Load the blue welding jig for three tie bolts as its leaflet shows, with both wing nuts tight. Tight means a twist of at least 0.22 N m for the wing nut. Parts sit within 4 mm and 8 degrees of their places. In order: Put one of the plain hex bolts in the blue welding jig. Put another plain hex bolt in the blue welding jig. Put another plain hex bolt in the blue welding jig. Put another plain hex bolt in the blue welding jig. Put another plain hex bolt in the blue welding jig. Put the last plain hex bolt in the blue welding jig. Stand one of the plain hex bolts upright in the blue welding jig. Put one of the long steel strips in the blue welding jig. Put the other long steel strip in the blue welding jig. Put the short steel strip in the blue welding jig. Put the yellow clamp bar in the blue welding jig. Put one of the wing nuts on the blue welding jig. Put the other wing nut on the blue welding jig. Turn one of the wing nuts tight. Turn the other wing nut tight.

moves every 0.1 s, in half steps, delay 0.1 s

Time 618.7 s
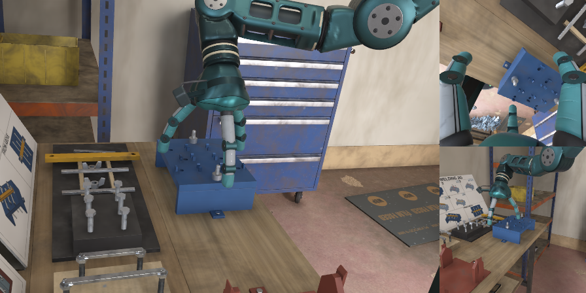C523 R505577423499600500466499594147t500416653i573542653m427542653e565513434

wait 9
R500500500501500502500
R502498499502498511500t500506500i495497500m505497500
R503494497503496521500t500512500i490494500m510494500
R507488496507494529500t500511500i490494500m510494500
R506482495510490536500t500508500i491495500m509495500
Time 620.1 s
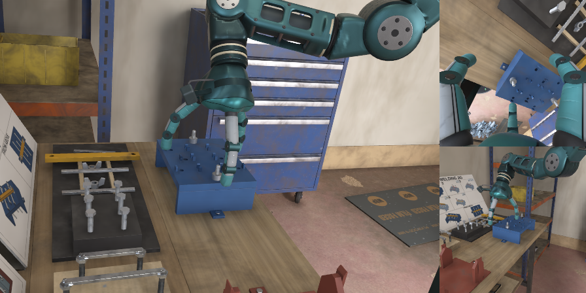C523 R505576423488599502464494593133t500425653i565537653m435537653e570516433

R508474491515482545500t500506500i491495500m509495500
R509466486521474551500t500505500i491495500m509495500
R511460485526470551500t500506500i491495500m509495500
R510458484529468549500t500507500i491495500m509495500
R510460484531464545500t500508500i490494500m510494500
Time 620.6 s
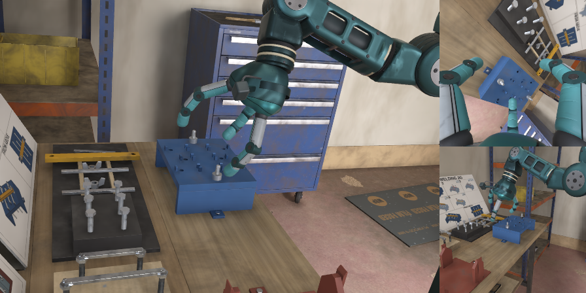C523 R506567420446583512455460580105t500435653i551530653m449530653e592527429

R508464482534462539500t500508500i490494500m510494500
R508470482539460535500t500508500i490494500m510494500
R508472482542460533500t500508500i490494500m510494500
R508476482542460530500t500508500i489494500m511494500
R508480482544458526500t500510500i489494500m511494500
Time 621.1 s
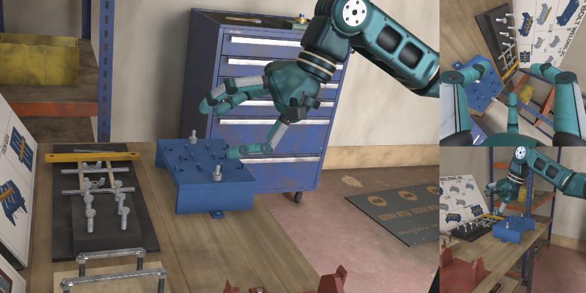C523 R508557415417555510453422541073t500448653i536521653m464521653e608531427

R508484482547458523500t500512500i489494500m511493500
R507484483547460520500t500512500i489493500m511493500
R507488483547460517500t500513499i489494499m511494499
R507490483549460516500t500513499i494497499m506497499
R507492483553460515500t500513500i496498500m504498500
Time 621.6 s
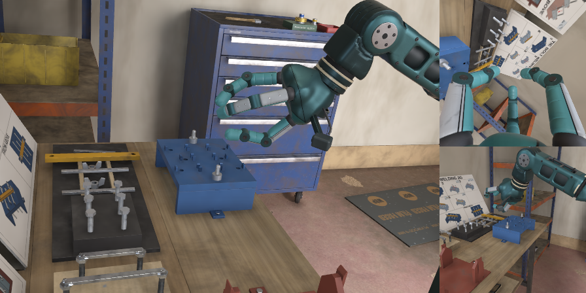C523 R510552410407537495464408485036t500467653i520512653m480511653e617532428

R507494483552462513500i499500500m501500500
R505496485552464511500t500504498i490494496m510494496
R505496485555464511500t500502500i499499500m501499500
R507496483555464511500t500505498i495497498m505497498
R505496485553464509500t500512496i489494494m511494494
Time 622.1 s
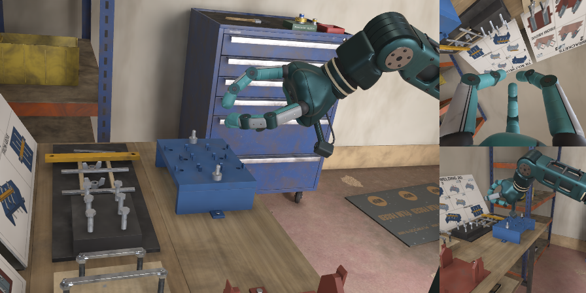C523 R511551406408534479489427433020t500478652i514508651m486508651e622532430

R505496485555466508500t500501501i503502501m497502501
R505498485556468507500
R504498483556468507500
R504498483558468505500
R507498483558470505500
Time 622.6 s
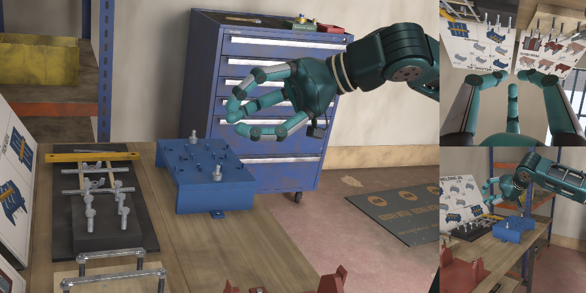C523 R513550401415542470519470406021t500481653i517510652m484509652e623532431

R507498483558470505500
R505498485558472505500
R504498483559474507500
R504498480559474507500
R505500482561474506500
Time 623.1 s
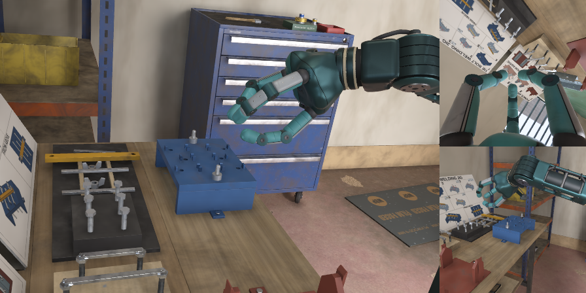C523 R514550397420555475544524413022t500480653i517510652m483510652e623532431

R505500485561476506500
R504498483561476506500
R505500482561478506500
R505500482559480507500
R505500485555482505500
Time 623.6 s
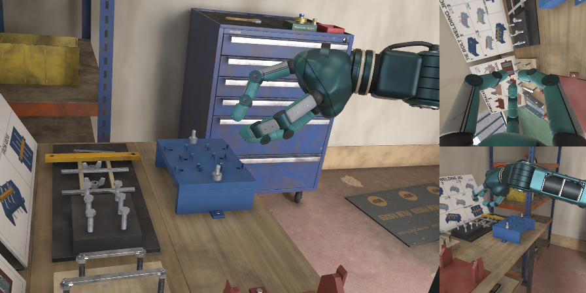C523 R516550392421561492557567452022t500480653i517510652m483510652e622532431

R502500487548484506500
R504500489539488505500
R503500492532490504500
R502500493524492503500
R502500496518496503500
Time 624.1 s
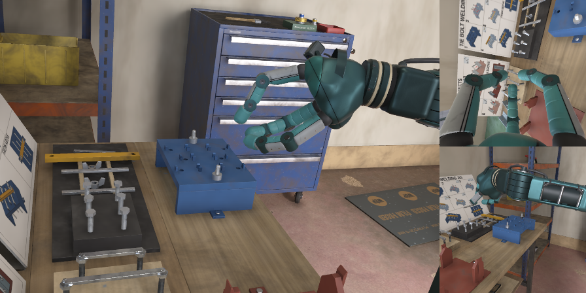C523 R517550390419558506558581489022t500480653i517510652m483510652e621532430

hold
hold
hold
B500500498
B500500491
B500500481
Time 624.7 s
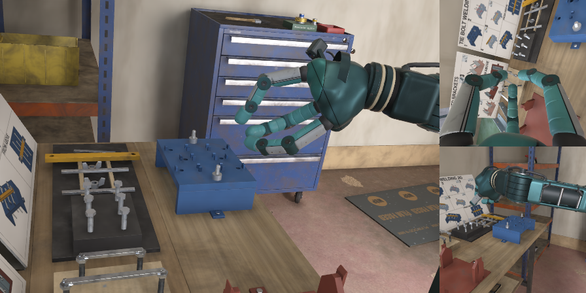C523 R517550389418557509557582494022t500480653i517510652m483510652e620532430

B500500470
R498500501 B500500460
B500500452
R500500503 B500500444
B500500437
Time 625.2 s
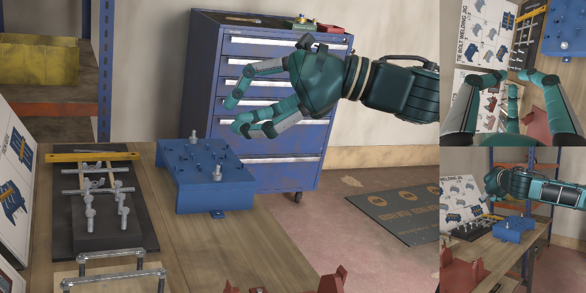C523 R512550404420557518556582487022t500480653i517510652m483510652e620532432

B500500431
B500500427
B500500423
B500500420
R500500503 B500500419
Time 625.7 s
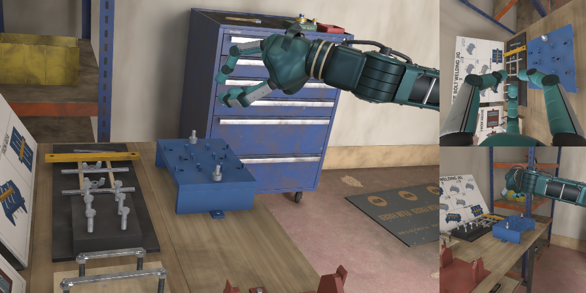C523 R510550439428557538551582473022t500480653i517510652m483510652e621532437

B500500419
R500500500 B500500420
B500500423
B500500428
B500500432
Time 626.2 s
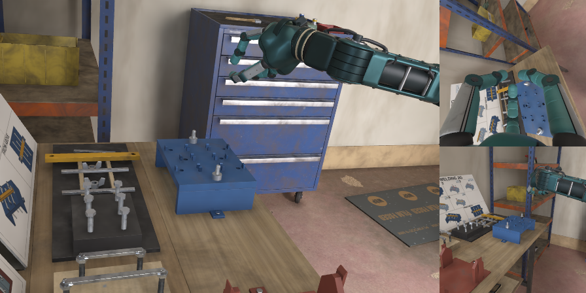C523 R517550477442557558540582459022t500480653i517510652m483510652e624532442

B500500438
B500500446
B500500454
R499500498 B500500463
B500500473
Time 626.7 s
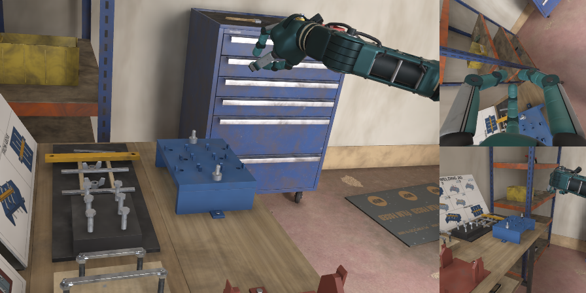C523 R530550503456557569530582451022t500480653i517510652m483510652e626532446

R499500498 B500500483
R499500496 B500500493
B505500499
B515500501
B527500501
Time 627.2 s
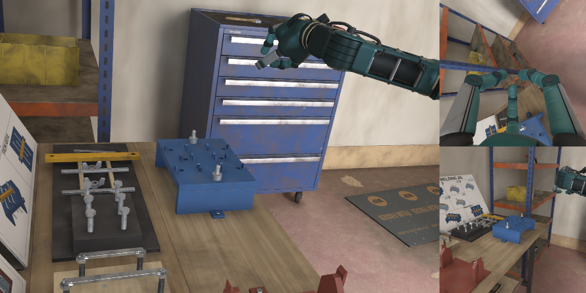C523 R534550508460557572527582450022t500480653i517510652m483510652e626532447

B538500501
R492506509 B548500501
B556500500
B561500500
B564500501
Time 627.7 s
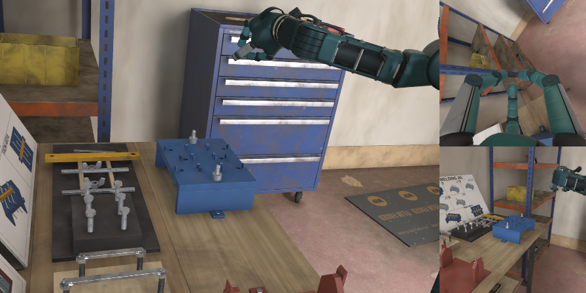C523 R519550524460557572527582450022t500480653i517510652m483510652e611532462

B565500501
B565500501
B562500501
B556500501
B548500500
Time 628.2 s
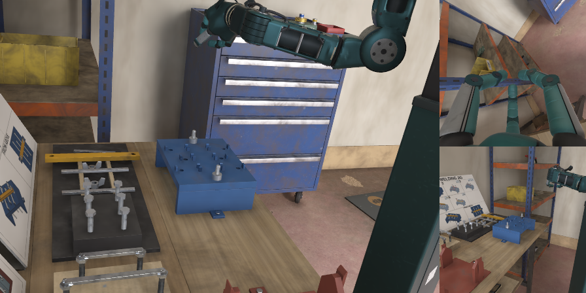C523 R494550549460557572528582450022t500480653i517510652m483510652e587532487

B540500500
B530500500
B518500500
B507500501
B501500508
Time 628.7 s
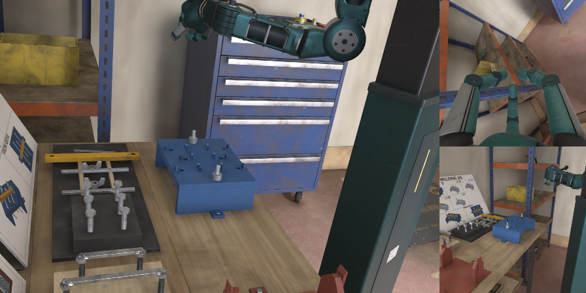C523 R480550563460558572528582450022t500480653i517510652m483510652e573532501

B499500519
R502498496500498500500 B499500533
B500500545
B501500555
R497502500 B500500563
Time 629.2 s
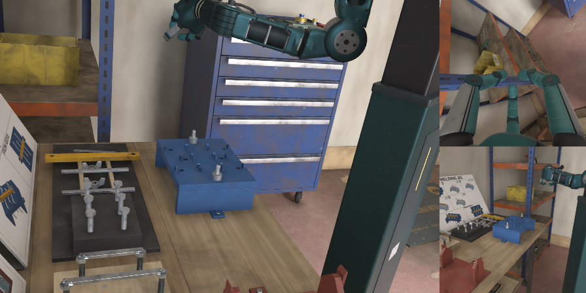C523 R474550553453557567532582453022t500480653i517510652m483510652e572532500

R499500498 B500500570
B500500574
B500500576
B500500576
B500500574
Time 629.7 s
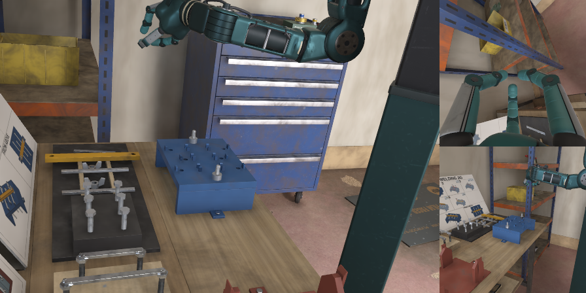C523 R461550521438557553544582463022t500480653i517510652m483510652e569532496

B500500569
B500500561
B500500552
B500500542
B500500530
